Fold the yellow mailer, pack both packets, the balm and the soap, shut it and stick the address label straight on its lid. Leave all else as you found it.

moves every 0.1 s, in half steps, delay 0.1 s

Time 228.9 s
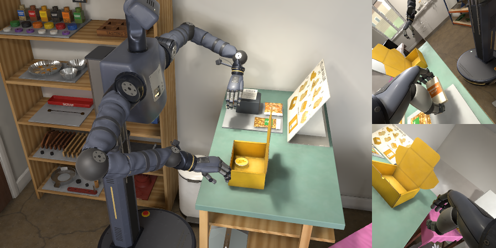C533 R525738537542591506590458514030t515524624i521569625m504569625r487570621l473571609e429675480 L549740682499600499527502596070t515495625i521410626m504410625r487410622l473412609e495676747

L533510397
L533510395500496500500
L531510395500496498500
L527510397500496498500
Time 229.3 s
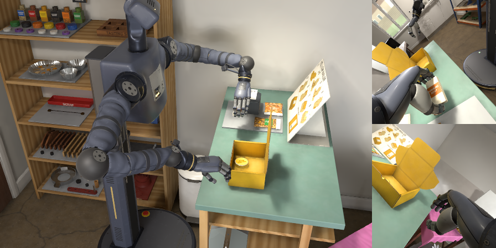C533 R525738538541591506590458514030t515524624i521569625m504569625r487570621l473571609e429675480 L556740661498600499523502597070t514495624i521410626m504409625r487410622l473412609e506700735

L521508399
L515508397498496500500
L507506394
L501504394
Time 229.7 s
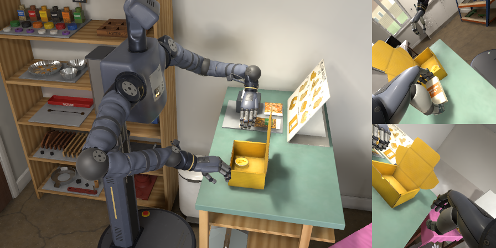C533 R525738538541591506590458514030t515524624i521569625m504569625r487570621l473571609e429675479 L561742639499600499521501598070t514495624i521410626m504409625r487410622l473412609e518711718

L495502396
L491504395
L491504395500498498500
L491504395
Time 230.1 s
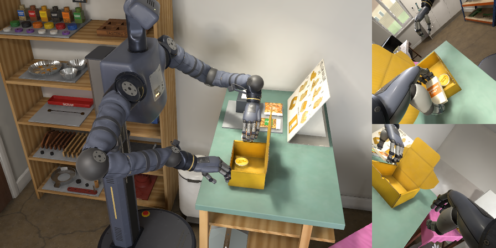C533 R525738538541591506590458514030t515524624i521569625m504569625r487570621l473571609e429675480 L560743615499600499520501598070t514495624i521410626m504409625r487410622l473412609e525716701

L493504398
L496508406
L504516418
L509524432
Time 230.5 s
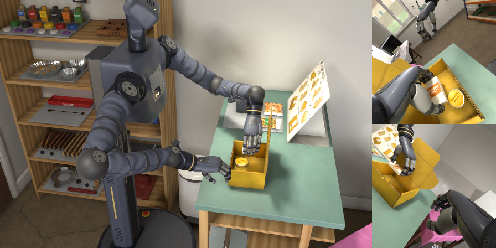C533 R525738537541591506590458514030t515524624i521569625m504569625r487570621l473571609e429675480 L558745593499600499519501598070t514495624i521410626m504409625r487410622l473412609e531719683

L508542454
L505558474
L502572490
L502574498
